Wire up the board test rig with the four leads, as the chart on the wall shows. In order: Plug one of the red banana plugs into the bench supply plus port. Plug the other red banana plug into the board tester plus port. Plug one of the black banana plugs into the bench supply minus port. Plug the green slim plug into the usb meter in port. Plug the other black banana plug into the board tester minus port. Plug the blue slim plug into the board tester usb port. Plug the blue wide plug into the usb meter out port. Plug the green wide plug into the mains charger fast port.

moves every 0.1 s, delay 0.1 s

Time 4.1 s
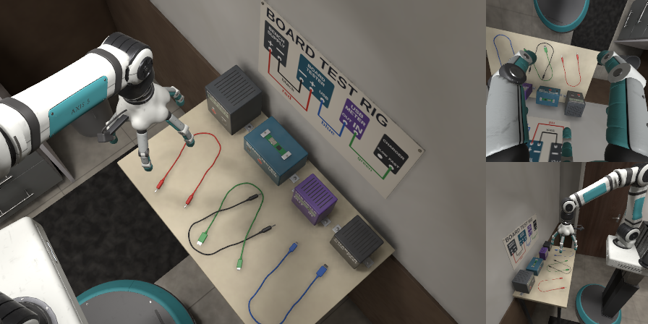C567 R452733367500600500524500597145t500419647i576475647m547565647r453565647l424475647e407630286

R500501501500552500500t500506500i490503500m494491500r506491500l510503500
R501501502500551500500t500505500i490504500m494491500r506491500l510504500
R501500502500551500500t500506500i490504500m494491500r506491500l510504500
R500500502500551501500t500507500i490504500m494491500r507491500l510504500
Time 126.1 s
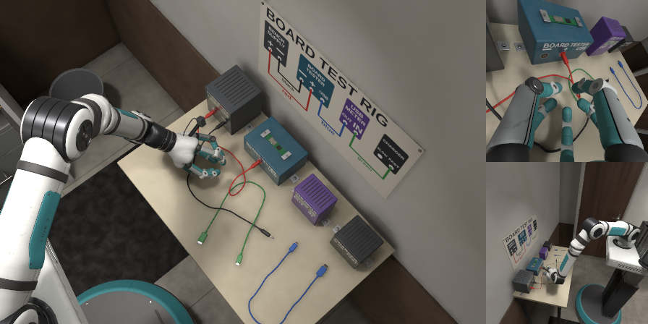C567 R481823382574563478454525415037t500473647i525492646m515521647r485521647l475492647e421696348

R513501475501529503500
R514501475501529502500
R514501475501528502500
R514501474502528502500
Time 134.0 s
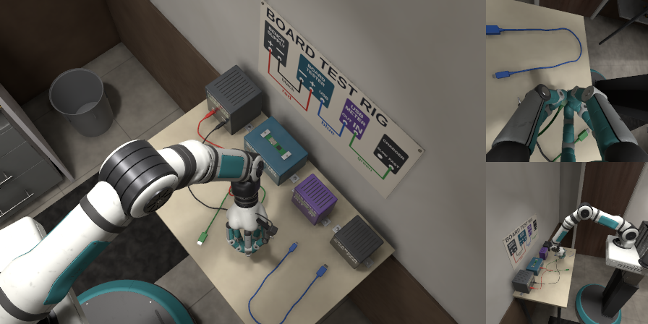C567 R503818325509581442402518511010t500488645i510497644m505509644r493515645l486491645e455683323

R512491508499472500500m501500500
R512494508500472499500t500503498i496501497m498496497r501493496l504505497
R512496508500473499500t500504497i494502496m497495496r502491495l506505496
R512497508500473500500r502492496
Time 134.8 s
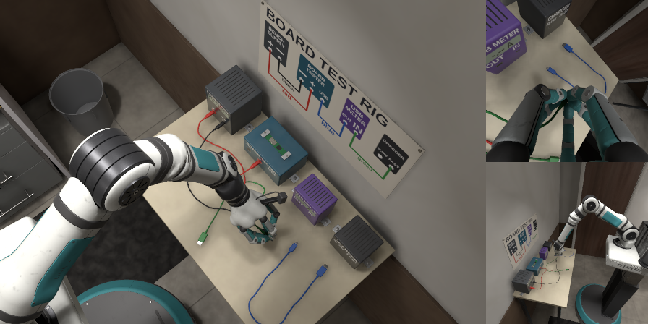C567 R516812332550580467428518434012t500487646i511496645m506509645r492516646l485491646e450671320

R513496507500472500500t500504497i494502496m497495496r503492496l506506496
R513496507500472499500
R514496507500473499500t500501500i498501499m500498499r500494498l503505498
R514497507500474499500t500498501i501500501m502501501r498497499l499503500
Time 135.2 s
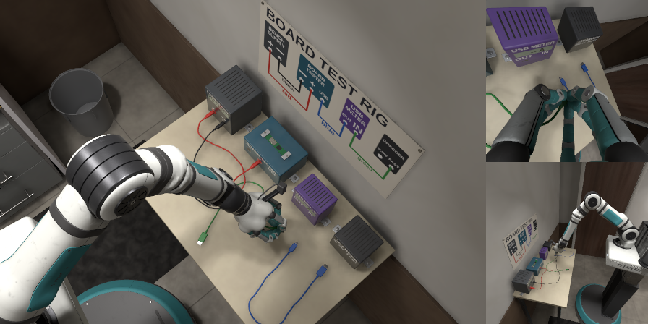C567 R522810335560580490461518410009t500488644i510497644m505508643r493516645l486492645e452667314

R514496506500475500500t500499501
R513496506500477500500
R512497506501478499500t500502499i497501498m499497499r501494498l504505498
R511498506501479499500t500504497i494502496m497495497r503492496l506506496
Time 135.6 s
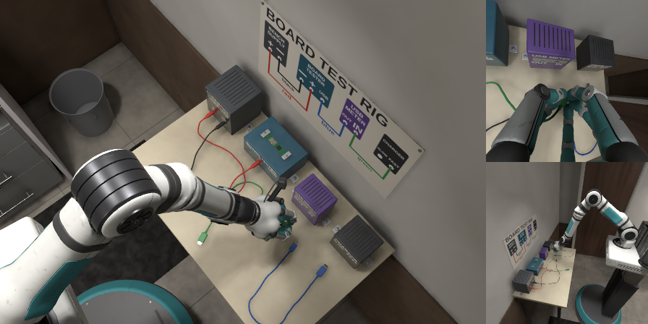C567 R527808338560579512495518402013t500487645i511496645m506510644r492516645l484491645e456666307

R510498505500481500500t500504498m497495497
R510497506500482500500t500501500i499501500m500499500r500495499l502504499
R511498507500483500500t500498501i501500501m502500501r498497500l499503500
R513500509500484500500
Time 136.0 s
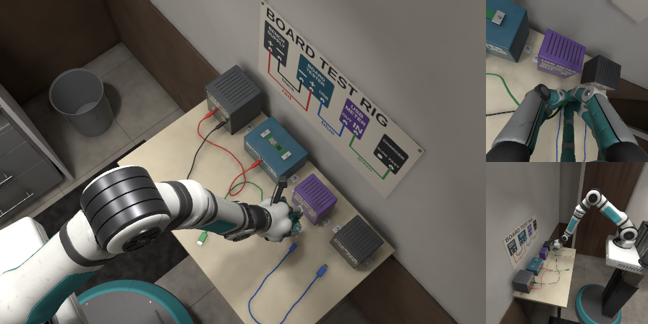C567 R532807340554579529523519405011t500488645i510497644m505509644r492516646l486492645e460666301

R515501511500485500500m501500500
R517502513500489500500t500502499i497501498m499497498r501494497l503505498
R519504516500493499500t500504497i494502496m497495496r503491495l506506496
R517505516t500504498m497495497
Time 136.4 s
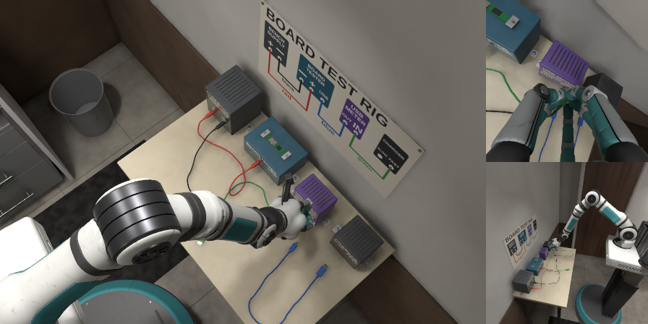C567 R539807345548579538540519410011t500487645i511496644m505509644r492516646l485491645e464670300

R513504513500499500500t500500501i500501500m501500501r499496499l500504500
R507503508t500499501
hold
R500501501r500496499l501504499
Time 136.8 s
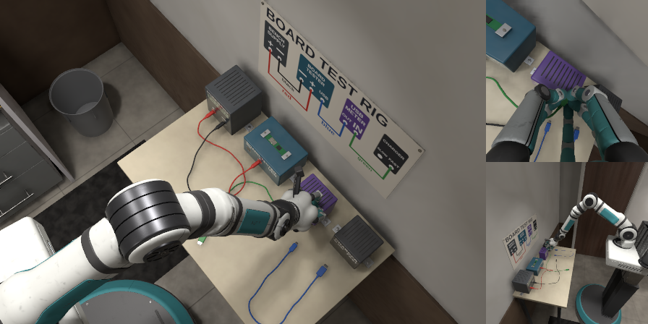C567 R544809349547579539542519411012t500487645i511497645m505509644r492516646l485491645e465673301

R500500501t500504498i494502497m498495497r503492496l506506496
hold
Rt500503499i496501498m499496498r502493497l504505497
Rt500499501i500500501m501500501r499496499l500504500
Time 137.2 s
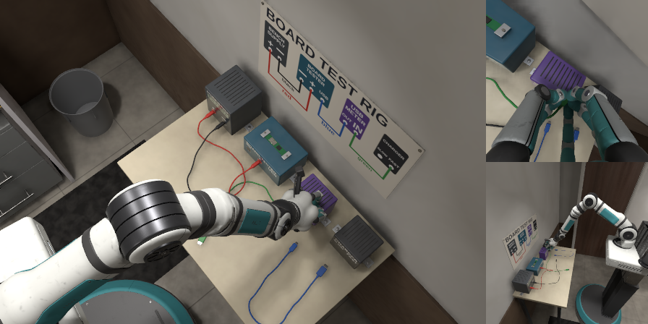C567 R544809349547579539542519411010t500488644i510497644m505508644r492515645l486492645e465674301

R498503502501499499500i500500501
R498508501504499496500i499500500
R498510500506500492500t500502499i497501498m500497498r501494498l503505498
R498508499508501489500t500504497i493502495m497494496r503491495l506506496
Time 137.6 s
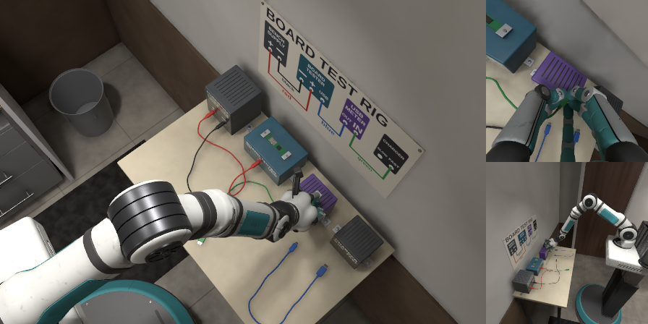C567 R543811350550575543543521412012t500487646i511496646m505509645r492516646l485491646e467676301

R498506499509500488500t500504498i495502496m498495497r503492496
R498506499510500488500t500501500i499500499m501499500r500494499l503505499
R498507499510500489500t500495502i506498502m505505502r497499501l498503501
R498508500510500489500t500494502i507498503m505506503r496500502l497502502
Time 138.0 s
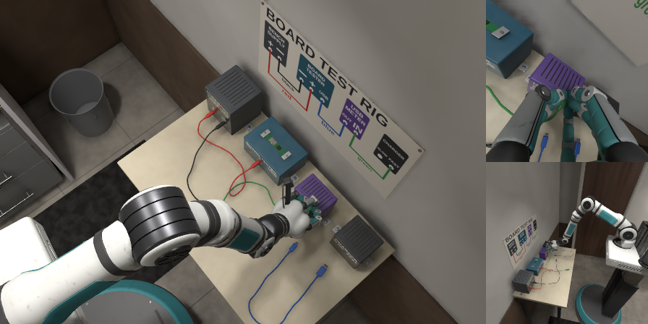C567 R543812349562559551547525415010t500488645i511496645m506508644r493515645l486491645e470682301

R499508501509500489500t500495501i505498501m505506502r496500501l497503501
R499509500508500490500i504499501r496499501l497504501
R499507500505500493500i503499501r496499500l498505500
Ri502500501r496498500l498506500
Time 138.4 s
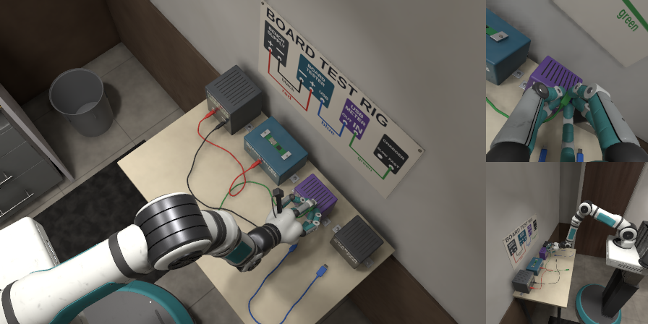C567 R542814348570542558551528418020t500482647i517494646m511514646r490515647l483492647e473691301

Rm499500500r499499500l500503500
Ri499500500r501500500l501500500
hold
Rl501499500
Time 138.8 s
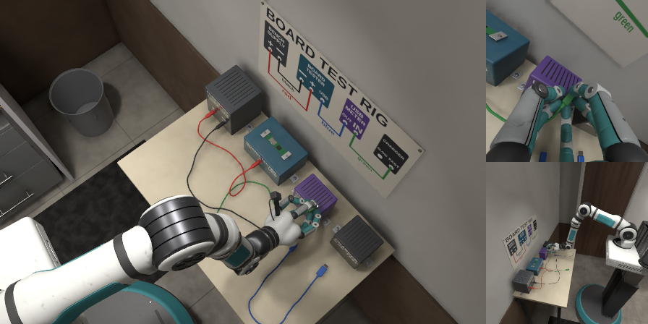C567 R543814348571540558551528418021t500482647i518494647m511514646r488514647l482496647e473691301

Rt500503500i497501500m498498500r502498500l503500500
Rt500505500i495502500m497497500r504496500l506501500
Rt500505500i494502500m497496500
Rt500503498i496502498m497497498r502497498l504501498
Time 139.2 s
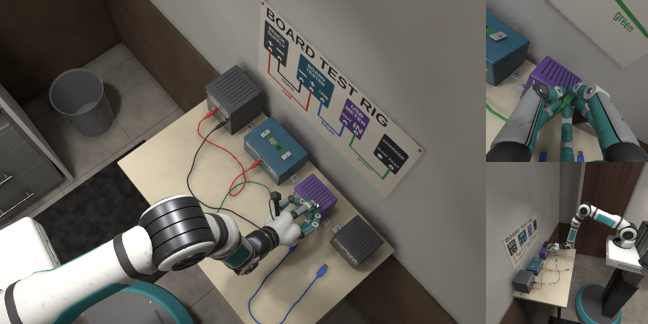C567 R543814348571540558551528419017t500484647i515495648m510513647r491513647l485495648e473691301

R500503502t500510495i486505492m492489493r508489493l514504492
Rt500516491i479507486m487483487r512483487l521507486
Rt500518490i477508484m485481485r513482485l524508484
Rr512484487l521506486
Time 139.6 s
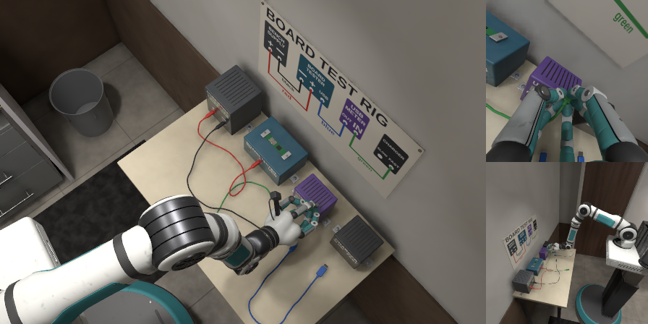C567 R543814348571540558551528419008t500487646i511496646m508510646r494508644l489497645e473691301

hold
Ri479507486m487483486
R500503502
R500502502
R499501501
R497499499
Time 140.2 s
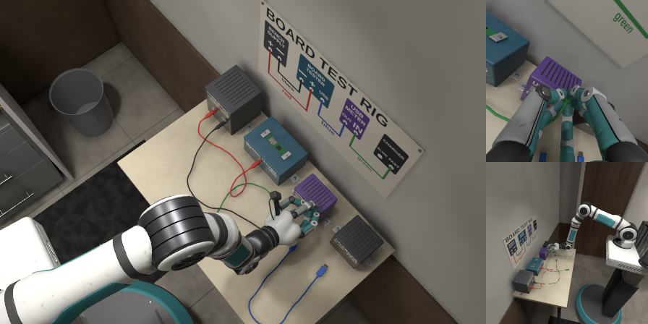C567 R542814348571540558551528419007t500487646i511496646m508510646r495508644l490497645e473691301

R493498495t500514492i481507487m488484488r510486489l518506488
R488499491t500510494i486505491m491488492r507490493l513504492
R486506489501500499500
R487519490502500498500
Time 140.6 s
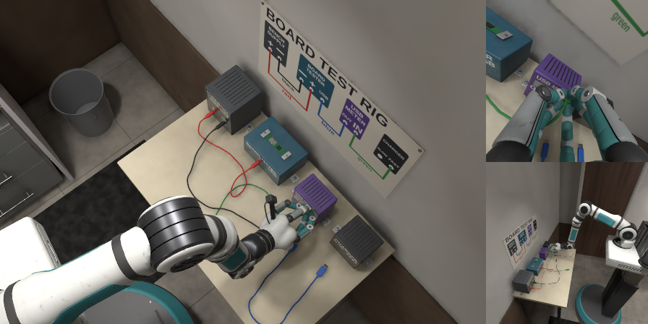C567 R538814344571540558551528419008t500487646i511496646m508510646r494508645l490497645e473690300

R491530492503500497500m491488491r507490493l513504492
R496536496503500496500
R500534499503500496500
R502524502502500497500t500510495i487504492m492489492l512503493
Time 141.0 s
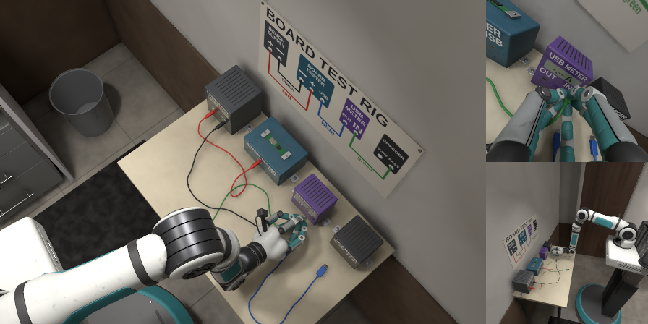C567 R536828342573534560552529420008t500487646i511496646m508510646r494508645l490497645e477706300

R504514504
R504508505501500499500
R503504504t500509495r506491494
Ri488504493m492490493l511503494
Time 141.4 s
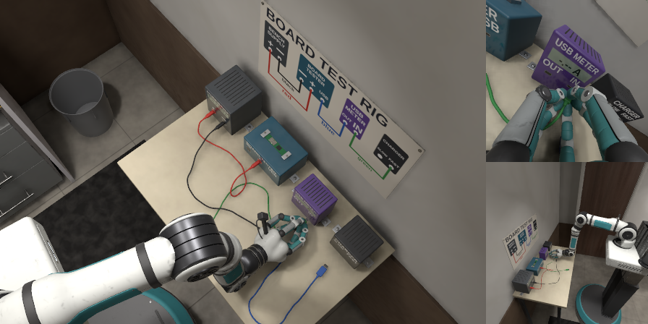C567 R537832343573531560553529420008t500487646i511496646m508510646r494508645l490497645e477712300

R501501501r505492495
R500501501t500508495i489504493m493491493l510503494
hold
Rt500508496i489504494m493491494r505493495
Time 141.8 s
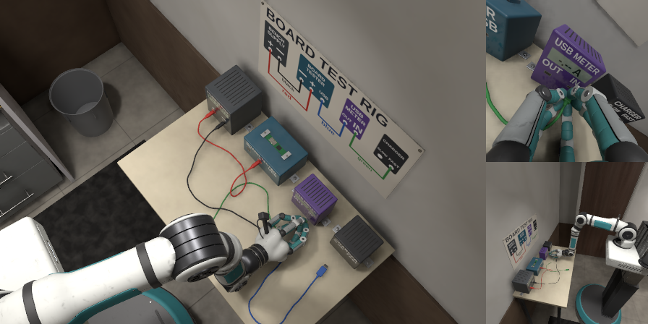C567 R538832343573531560553529420008t500487646i511496646m508511646r494509645l489497646e477712300

Rt500509495i488504492m492490493r506492494l511503493
R500501501499498500500i487504492m492489493r506491494l512503493
R501501501499494498500
R502501501499491497500
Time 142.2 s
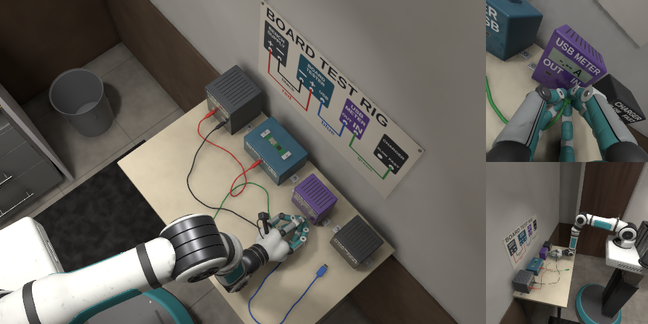C567 R538832344571531563556528422008t500487646i511496646m508510646r494508645l490497645e478713299

R501502502499490497500
R501502502499491497500
R502501503i488504493m492490493l511503494
R504500504
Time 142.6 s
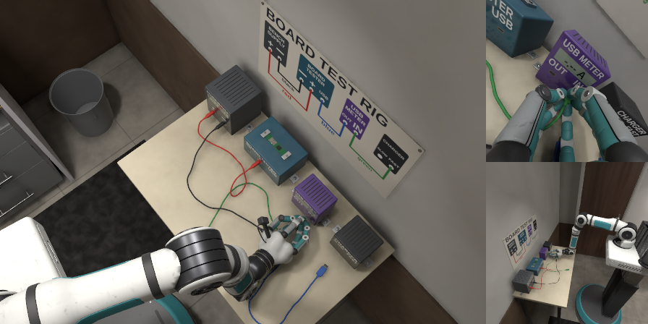C567 R539833344565529570566525429008t500487646i511496646m508510646r494508645l490497646e480715295

R504501505
R503501504
R502500503
Ri487505492m492489492l512504493
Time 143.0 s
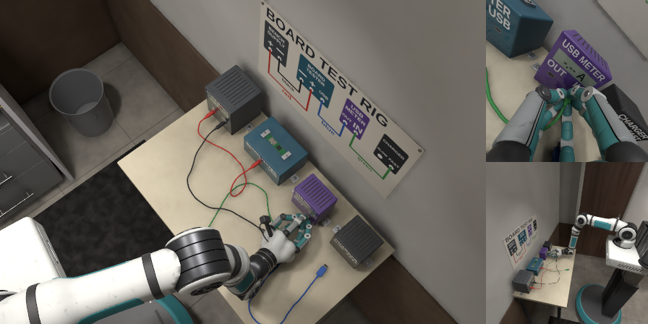C567 R539833345565529570566525429008t500487646i511496646m508510646r494508645l490497646e480715295

R503501502t500511494i486505491m491488491r507490493l513504492
R503503501t500512494i484505490m490486490r508488492l515504491
R503504501r508488491
hold
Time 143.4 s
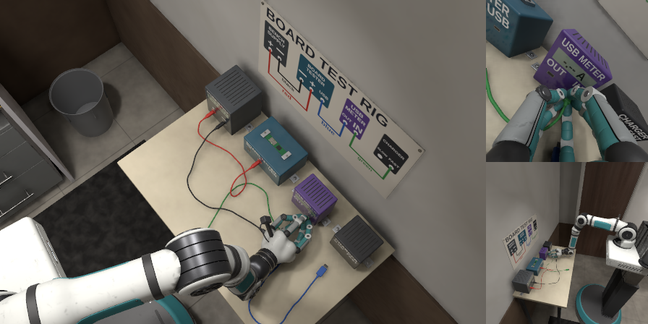C567 R540833345565529571566525429008t500487646i511496646m507510646r494508645l490497646e480715295

Rt500511494i486505491m491488491r508489492l514504491
R501501503t500510494i487505492m492488492r507490493l513504492
Rt500509495m492489493r507491494l512503493
Ri488504493r506491494
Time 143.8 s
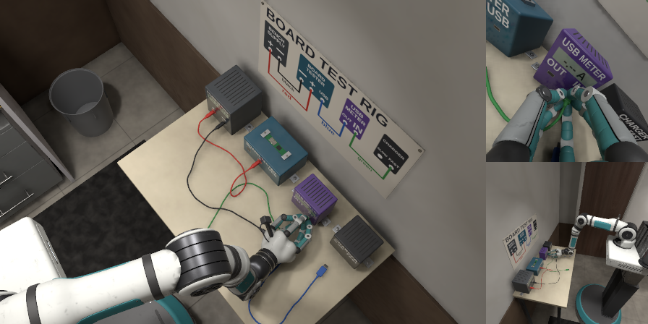C567 R540833345565529571566525429008t500488646i511496646m508511646r494509645l490497646e480716295

Rm492489493l511503493
Rm493490493r506491494
R502501503t500513492i483506488m489485488r510486489l517505488
R504501504t500520486i473509479m483476478r516478480l527508479
R505501505t500524483i469510474m481473473r518475475l531509474
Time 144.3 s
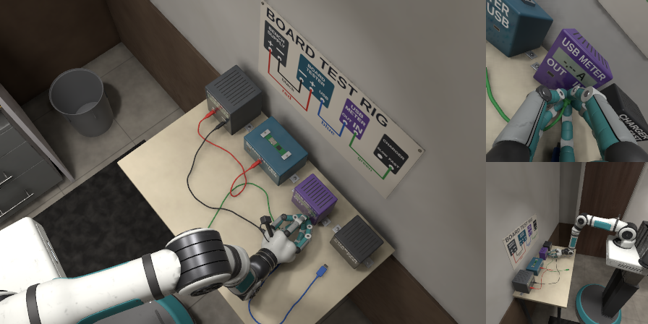C567 R540833345565529571566525429007t500488646i510497645m507510646r494508645l490498645e480716295

R506502506t500525482i468510472m480472472r519474473l532509472
R508502508m480472472r519474473
R508502509i468511472
R510502510
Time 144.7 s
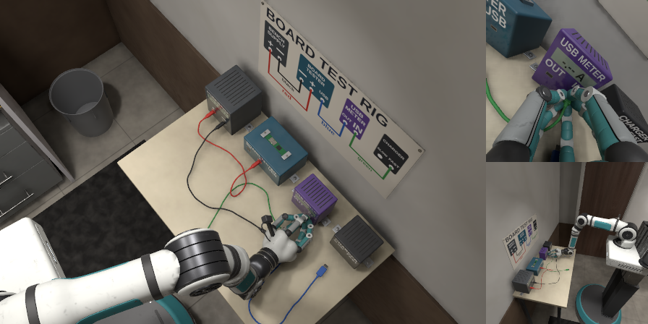C567 R541833346565529570566525429006t500489645i510497645m506510645r494508644l491498645e480716295

R511503510
R510502510
hold
hold
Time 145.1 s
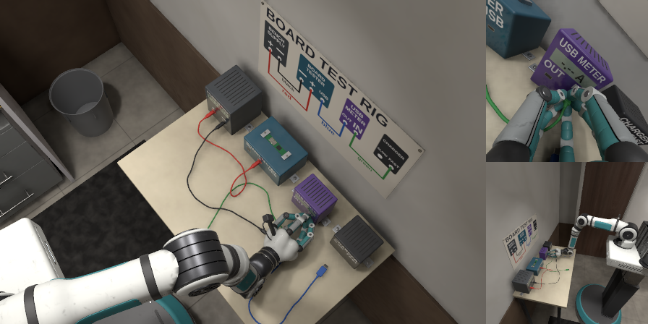C567 R541833346565529570566525429006t500489645i510497645m506510645r494507644l491498645e479717295

R507502507
R504501505
R501501503
R498501501
R498501501
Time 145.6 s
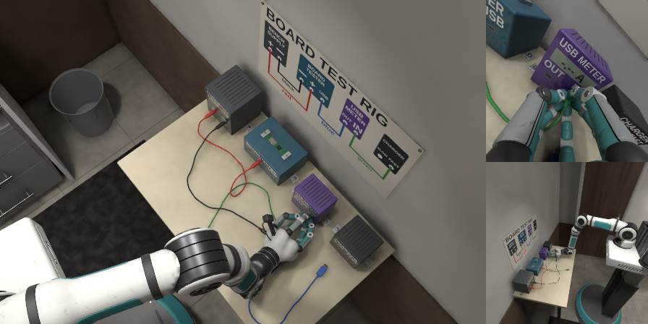C567 R541833346565529571566525429006t500489645i510497645m506510645r494508645l491498645e480716295

hold
R499501501
hold
Ri468510473
R500501502t500516488i477507482m486479481r514482482l522507482
Rt500501496i496501495m498495494r502498495l503500495
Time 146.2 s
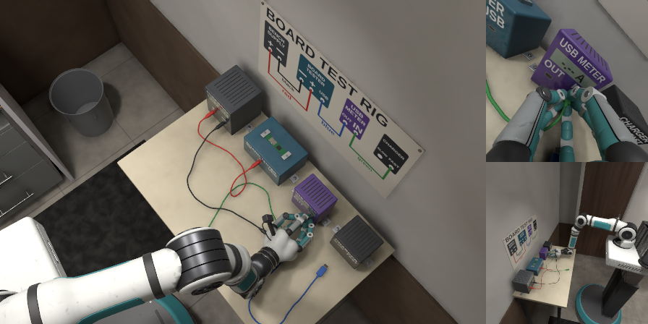C567 R541833346565529570566525429006t500489645i510497645m506511645r494508645l491498645e479716295

R499500501498500502500t500489500i510496501m507507500r493510501l489496501
R496499499497502504500t500488502i513496502m508509501r492511502l487495502
R492496496496504505500t500489503i513495503m508509503r492512504l486495503
R489493494494505507500t500496501i506498502m504504502r496506502l489496502
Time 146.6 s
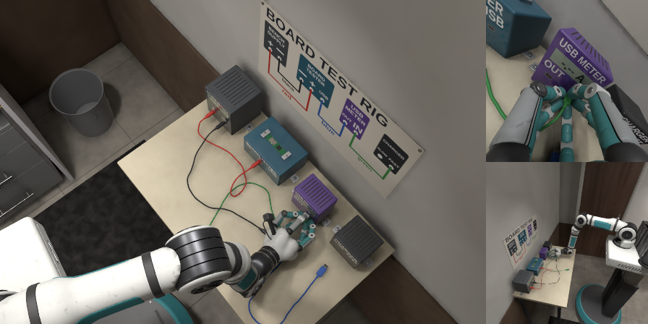C567 R540833346565533568564525427026t500478646i519494646m512517645r488516645l482494645e479711297

R488488492493506509500m501501501r499501501l492497502
R486484490493507510500t500501500i499500500l498499501
R485482489494506509500m499499500r501499500l503501500
R485484490495505507500
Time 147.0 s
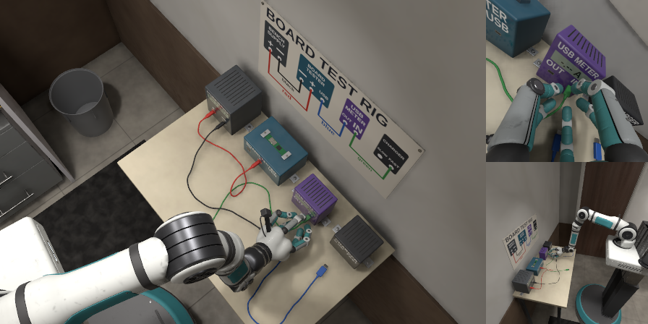C567 R535827341565548558553526419032t500476646i523492647m514520647r486519647l473491647e476695298

R490490493497504505500
R494495497l502501500
R498499499499501501500
hold
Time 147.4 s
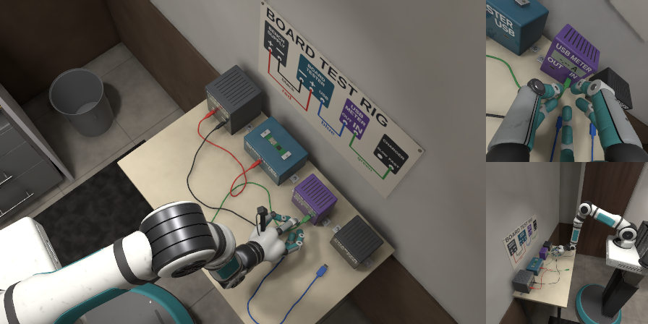C567 R530823338565554554548526416031t500476647i522492647m514519647r486519647l477492647e474689299

hold
hold
R492500505499510503500t500499500i501500500m501501500r499501500l499500500
R484500509497521505500
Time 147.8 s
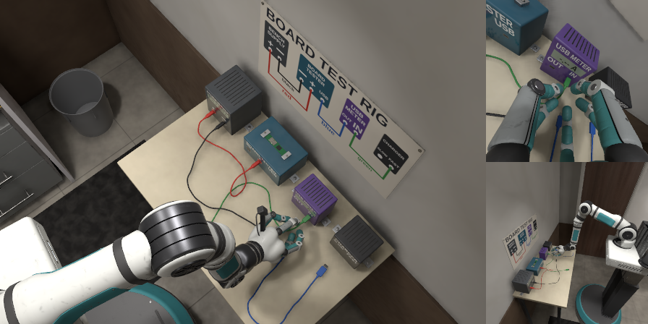C567 R530823338567556549542526413031t500476647i522492647m514519647r486519647l478493647e472688301

R480500512496526506500
R481500511496526506500
R482500509497526506500
R483500509498525506500
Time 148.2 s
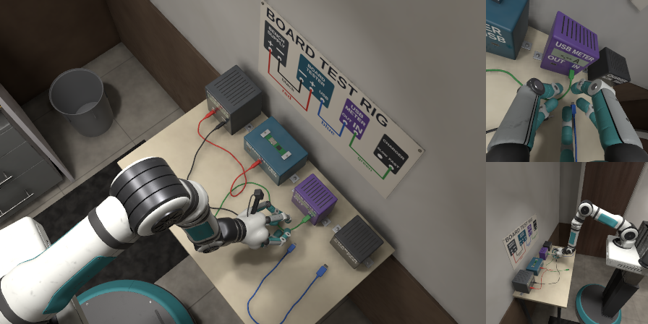C567 R522823341574564519505524403033t500475647i523492647m515520647r485520647l477493647e460684318

R483500510499524506500
R484501510499523506500
R485501509500523506500
R485502509500524507500
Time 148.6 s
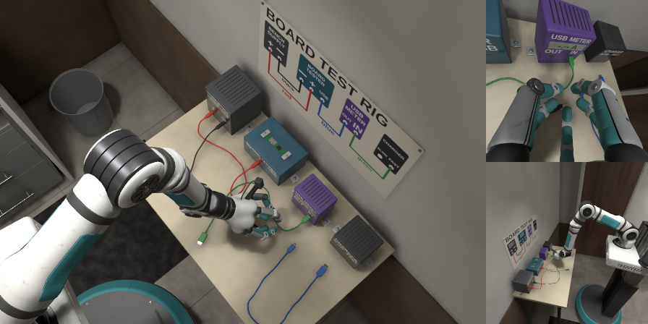C567 R515823344571570494469522408033t500475647i523492647m515520647r485520647l477493647e451682327

R485504509501525507500
R486508508502526507500
R488512505502526507500
R490513504502522506500
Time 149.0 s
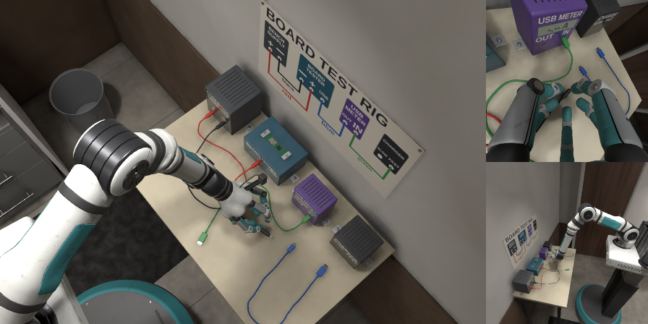C567 R508826346556578471435520426033t500475647i523492647m515520647r485520647l477493647e447686331

R493512503502516504500
R496509502502511502500
R498506501501507501500
R499503500500503501500
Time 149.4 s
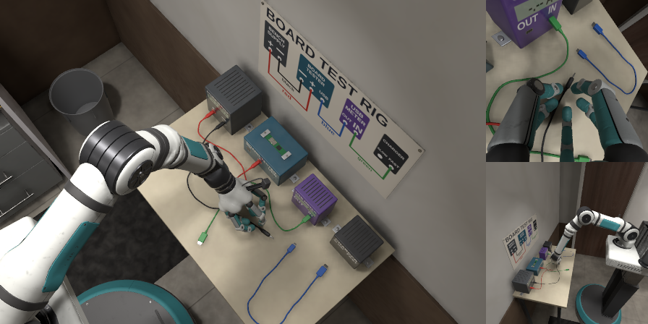C567 R506830347547580464423519439033t500475647i523492647m515520647r485520647l477493647e448690333

R500501501500501501500
R500501501
hold
hold
hold
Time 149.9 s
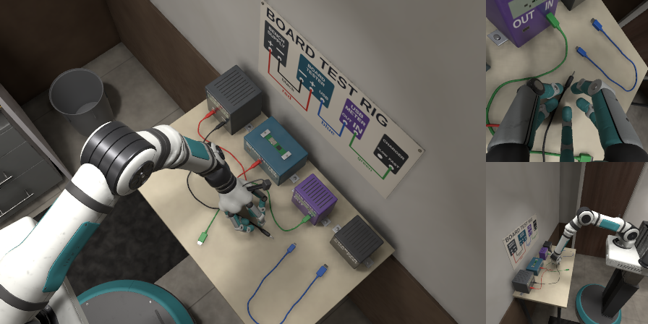C567 R506831346546581464421518441033t500475647i523492647m515520647r485520647l477493647e448690333

R506502496
R513505491500499500500
R517508487500498500500
R517511487500497500500
